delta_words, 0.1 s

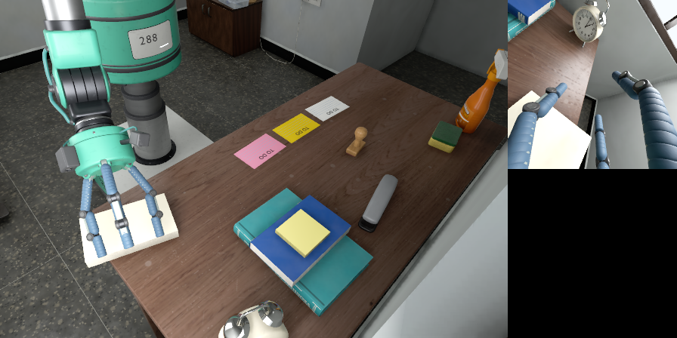R -189 511 314, 36 58 -73, 25 -82 -52, 103. Camera 606, 3 71 70, 100 -5 0

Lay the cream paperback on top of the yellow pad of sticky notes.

R left 2 down 1 tipaway 0
